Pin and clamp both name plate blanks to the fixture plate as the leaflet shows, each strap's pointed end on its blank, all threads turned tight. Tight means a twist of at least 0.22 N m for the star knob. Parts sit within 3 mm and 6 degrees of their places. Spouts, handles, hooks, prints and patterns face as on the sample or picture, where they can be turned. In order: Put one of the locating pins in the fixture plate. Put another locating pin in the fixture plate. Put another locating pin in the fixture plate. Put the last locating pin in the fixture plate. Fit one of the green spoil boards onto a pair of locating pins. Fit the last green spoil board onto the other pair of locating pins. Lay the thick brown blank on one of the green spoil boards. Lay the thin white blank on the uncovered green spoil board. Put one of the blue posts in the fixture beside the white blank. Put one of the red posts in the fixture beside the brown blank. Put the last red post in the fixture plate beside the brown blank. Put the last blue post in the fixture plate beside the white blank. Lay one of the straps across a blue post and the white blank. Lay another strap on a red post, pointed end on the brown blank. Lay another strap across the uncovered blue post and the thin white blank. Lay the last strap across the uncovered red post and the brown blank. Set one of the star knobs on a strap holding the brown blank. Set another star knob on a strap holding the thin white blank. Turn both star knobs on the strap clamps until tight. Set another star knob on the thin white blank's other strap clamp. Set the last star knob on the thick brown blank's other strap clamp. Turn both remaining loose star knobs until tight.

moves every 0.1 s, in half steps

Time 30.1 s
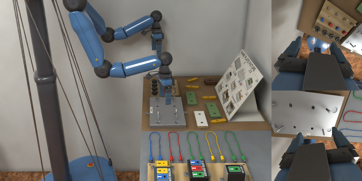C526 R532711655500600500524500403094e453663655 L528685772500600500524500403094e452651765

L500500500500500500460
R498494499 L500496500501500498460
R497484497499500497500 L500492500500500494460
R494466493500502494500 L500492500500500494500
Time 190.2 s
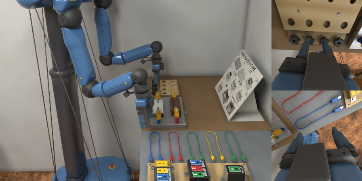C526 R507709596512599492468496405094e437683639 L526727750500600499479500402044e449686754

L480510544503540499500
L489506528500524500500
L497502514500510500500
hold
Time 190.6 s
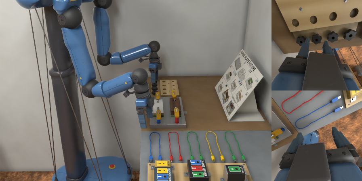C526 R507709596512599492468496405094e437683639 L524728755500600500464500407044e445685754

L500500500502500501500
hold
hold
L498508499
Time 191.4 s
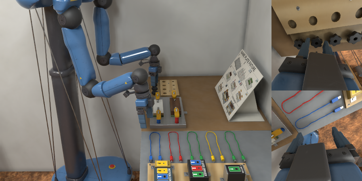C526 R507709595512599492468496405094e437683639 L523735755500600500464500407044e444685754

L500520500
hold
hold
L498500499500500500479
hold
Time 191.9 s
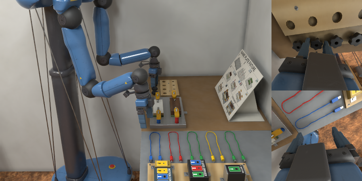C526 R507709595512599492468496405094e437683639 L523737755500600500464500407044e444685754

L500500500
hold
hold
hold
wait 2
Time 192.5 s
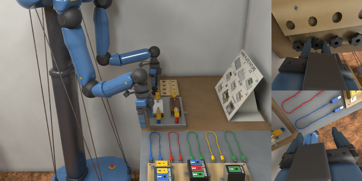C526 R507709595512599492468496405094e437683639 L523737755500600500464500407034e444685754

L500488500
L501474498
L503464488
L504460474500502500500
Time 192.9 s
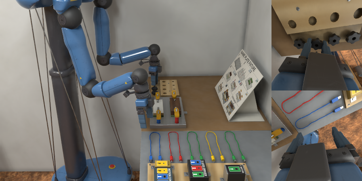C526 R507709596512599492468496405094e437683639 L524732754500600501464501407034e444685754

L511464446500506500500
L518468419500508500500
L522474405500508500500
L521480401497506501500
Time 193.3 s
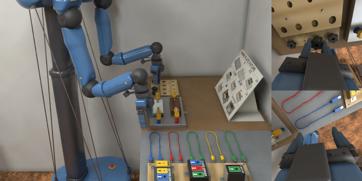C526 R507709596512599492468496405094e437683639 L527725738500600501459501409034e451685754

L522482399497506501500
L522482399500508500500
L522482399500508500500
L520484400497508501500
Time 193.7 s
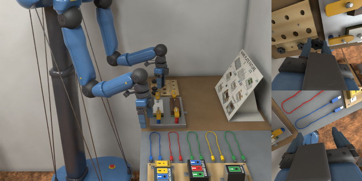C526 R507709596512599492468496405094e437683639 L532721716500600502454501411034e462684748

L522484399497506501500
L522484399498506499500
L522486399498508499500
L522486399500508500500
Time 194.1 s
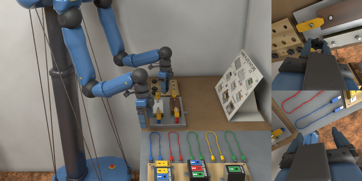C526 R507709595512599492468496405094e437683639 L537718694500600501449501414034e473681737

L522484399500508500500
L521484401498508499500
L521486401498508499500
L521486401500506500500
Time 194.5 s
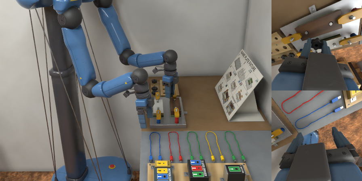C526 R507709595512599492468496405094e437683639 L542715672500600501444501417034e483673723

L522486399500506500500
L521486401498508499500
L518492414498508499500
L515500433
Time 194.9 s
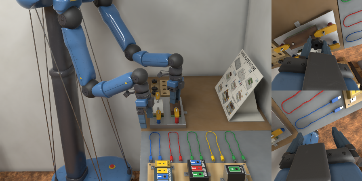C526 R507710595512599492468496405094e437683639 L546713651500600502440501420034e492661708

L508508460498502499500
L504512484498502499500
hold
hold
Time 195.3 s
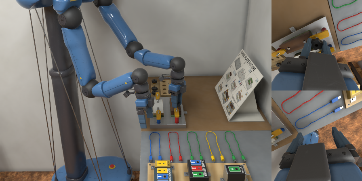C526 R507710595512599492468496405094e437683639 L547715645500600501439501421034e494656704

L499500502
hold
hold
hold
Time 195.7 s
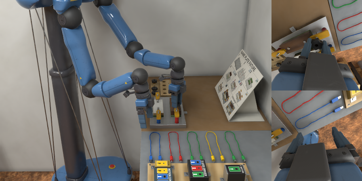C526 R507710595512599492468496405094e437683639 L547715645500600501439501421034e494656704

L500502500
L500506500
L500508500
L498508499
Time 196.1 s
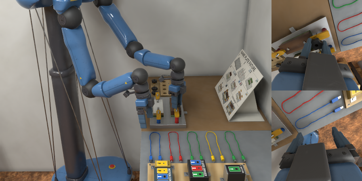C526 R507709596512599492468496405094e437683639 L547716645500600501439501421034e494656704

L498508499
L500510500
L500510500
L500508500
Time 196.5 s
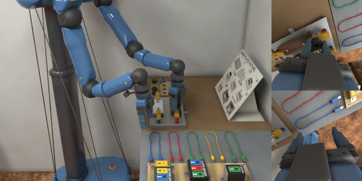C526 R507709595512599492468496405094e437683639 L547718645500600501439501421034e494656704

L500508500
L500510500
L500506500500500500513
L500502500
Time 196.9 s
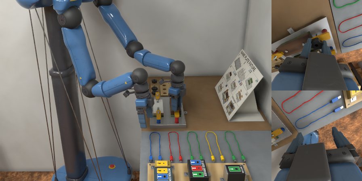C526 R507709596512599492468496405094e437683639 L547720645500600501439501421034e494656704

hold
hold
hold
hold
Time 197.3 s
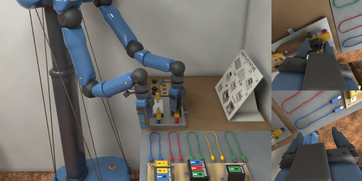C526 R507710595512599492468496405094e437683639 L547720645500600501439501421048e494656704

hold
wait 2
L500484500
L499470502
L497462514500496500500
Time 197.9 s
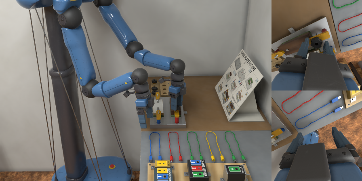C526 R507710595512599492468496405094e437683639 L547717645500600501439501421048e494656704

L491460533500494500496
L483470562500490500500
L477490588500488500500
L475504602500486500500
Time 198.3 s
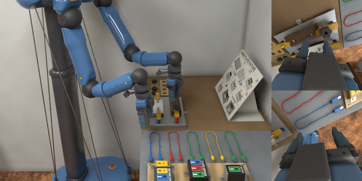C526 R507710595512599492468497405094e438683639 L544711657500600500445500417043e489666714

L474512606500484500500
L474516606500484500500
L474516606502486501500
L474516606502486501500
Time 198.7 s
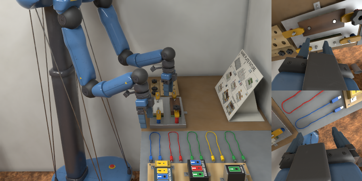C526 R507709596512599492468497405094e438683639 L538713680501600500454500411044e479677729

L474516606500486500500
L474516606500486500500
L474518604500486500500
L473520603502484501500
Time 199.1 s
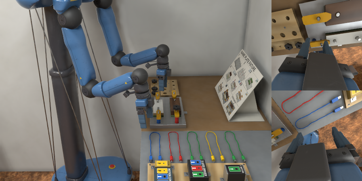C526 R507709596512599492468497405094e437683639 L533717703501600499464500407044e467683743

L473524603502484501500
L473528602502486501500
L475532598502486501500
L477532592502486501500
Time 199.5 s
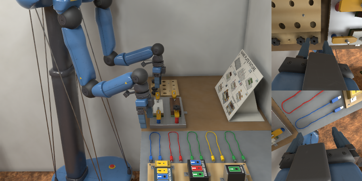C526 R507709595512599492468497405094e437683639 L527723726500600500475500403044e454685752

L478530584500488500500
L485524563500492500500
L490514539503494499500
L495506517
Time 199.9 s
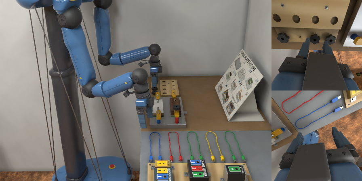C526 R507709596512599492468496405094e437683639 L523728740500600500482500402044e446685755

hold
hold
hold
hold
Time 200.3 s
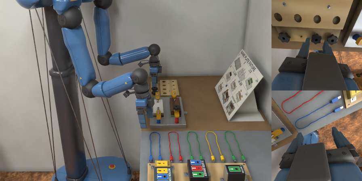C526 R507710595512599492468496405094e437683639 L523728740500600500482500402044e446685755

L500508500
L499518502499500502500
L499528502
L500534500
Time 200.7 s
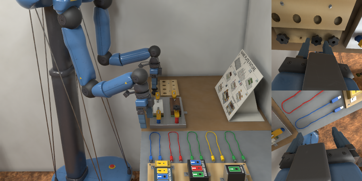C526 R507709596512599492468496405094e437683639 L523732741500600500482500402044e445685755

L500530500
L500520500
hold
hold
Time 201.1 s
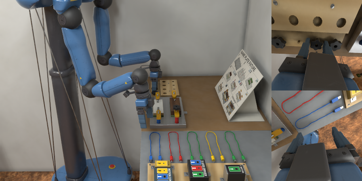C526 R507709596512599492468496405094e437683639 L523737741499600500482500402044e445685755

L500500500498500499479
hold
hold
hold
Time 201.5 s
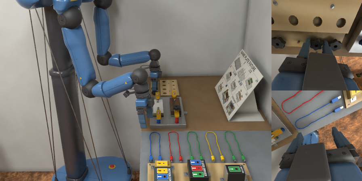C526 R507709595512599492468496405094e437683639 L523737740500600499482499402035e445685755

hold
hold
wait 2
R506500507499490502460 L498486499
R513500516499478502460 L499472497500494500500
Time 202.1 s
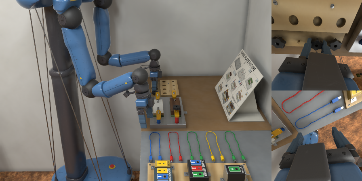C526 R507710596512599493471496404094e438683639 L523736740500600499482499402034e445685755

R522498526497462503460 L502462486500472500500
R529498536495446507462 L501458470500450500500
R532498539495438507500 L502462458500440500500
R532500539495436507500 L504468448500436500500
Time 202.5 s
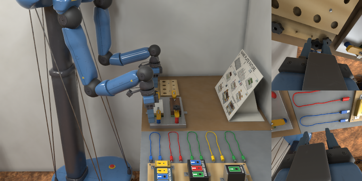C526 R513709603510599494509493401054e441682639 L523727735500600500514500401034e447685754

R533500540495436507500 L503474441500432500500
R533498542497436507500 L504478439500432500500
R533498542498436506500 L503480441497432501500
R533498540498436506500 L503480441498432499500
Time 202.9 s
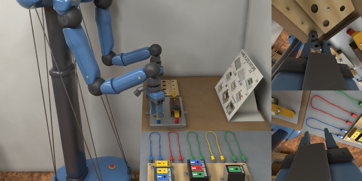C526 R520709612508600495555491417048e446681640 L524722721500600500561500421034e453685752

R533500540498436506500 L502482442498434499500
R533498540498436506500 L505482441498434499500
R533498542498434504500 L503482441496432498500
R533498542498434504500 L504482439495432496500
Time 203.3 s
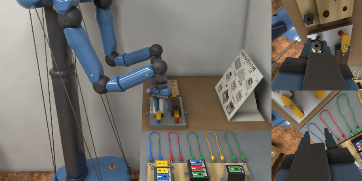C526 R528709621506600496588493453048e452679642 L525718708502600499592498460034e459685748

R533500540498436504500 L505486441496436498500
R532498539498436504500 L502492449497442501500
R532498539498436504500 L501502466499460502500
R533498540498436504500 L500510485501478503500
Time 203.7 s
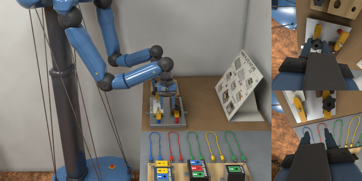C526 R535709630504600497600496501048e458676644 L525717698502600499600498500034e463684743

R533500540500436504500 L499508497501490503500
R533500542500436504500
R533500542501436503500
R532502539501436503500 L500498500
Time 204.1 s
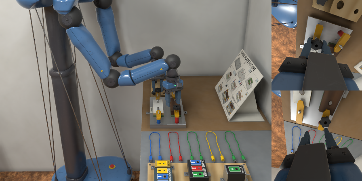C526 R542709639501600499588499548048e465673646 L525718697501600500600499505034e464684743

R529506536501440503500
R523512529502448501500
R512518518502464501500
R504520506502482501500
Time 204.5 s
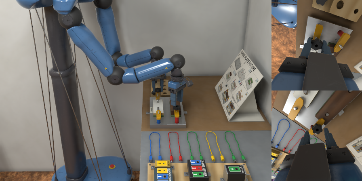C526 R547712645500600500563500577048e469670648 L525718697501600500600499505034e464684743

R500512500500494500500
hold
hold
R500500500
hold
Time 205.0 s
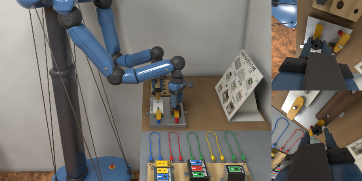C526 R547714645500600500561500579048e469671648 L525718697501600500600499505034e464684743

R499504502 L499504502
R498508504501498498500 L497506501
R499510502 L498508499
R498510499 L500508500
